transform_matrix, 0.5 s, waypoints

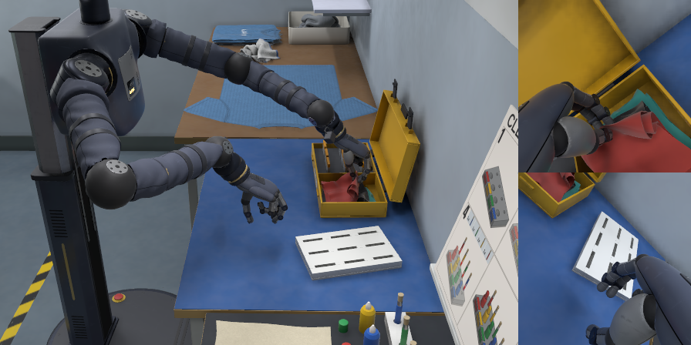R 478 -218 118, -1 0 -100, 98 20 -1, 44, tips 15 18 124, 24 76 125, 6 77 125, -10 40 66, -21 39 59. L 721 66 78, -1 0 -100, -100 -6 1, 0, tips 13 -50 123, 23 -63 125, 6 -63 125, -10 -43 56, -22 -42 51. Base. Camera 583 -1496 946, -8 87 -48, 100 8 -1
right matrix: -0.197 0.980 -0.005 0.478 0.980 0.197 -0.004 -0.218 -0.003 -0.006 -1.000 0.118; gripper: 0.044; thumb: 0.015 0.018 0.124; index: 0.024 0.076 0.125; middle: 0.006 0.077 0.125; ring: -0.010 0.040 0.066; little: -0.021 0.039 0.059
left matrix: 0.056 -0.998 -0.010 0.721 -0.998 -0.056 -0.001 0.066 0.000 0.010 -1.000 0.078; gripper: 0.000; thumb: 0.013 -0.050 0.123; index: 0.023 -0.063 0.125; middle: 0.006 -0.063 0.125; ring: -0.010 -0.043 0.056; little: -0.022 -0.042 0.051
base: 0.000 0.000 0.000

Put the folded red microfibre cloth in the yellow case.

right matrix: -0.197 0.980 -0.005 0.478 0.980 0.197 -0.003 -0.218 -0.002 -0.006 -1.000 0.118; thumb: 0.015 0.017 0.124
left matrix: 0.056 -0.998 -0.004 0.741 -0.998 -0.056 0.000 0.067 0.000 0.004 -1.000 0.058; thumb: 0.019 -0.076 0.109; index: 0.022 -0.052 0.121; middle: 0.005 -0.048 0.119; ring: -0.010 -0.043 0.055; little: -0.021 -0.042 0.051
